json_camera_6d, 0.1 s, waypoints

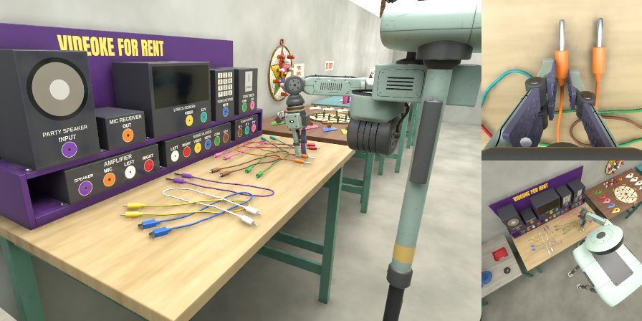R 220 -32 1219, 12 97 22, -56 25 -79, 13. Base. Camera 369, 1 -95 -31
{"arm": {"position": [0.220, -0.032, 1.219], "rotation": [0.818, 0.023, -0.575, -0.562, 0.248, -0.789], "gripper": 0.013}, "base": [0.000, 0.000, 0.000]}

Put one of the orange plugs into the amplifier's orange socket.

{"arm": {"position": [0.210, -0.048, 1.204], "rotation": [0.818, 0.024, -0.575, -0.562, 0.248, -0.789], "gripper": 0.000}, "base": [0.001, 0.000, 0.001]}
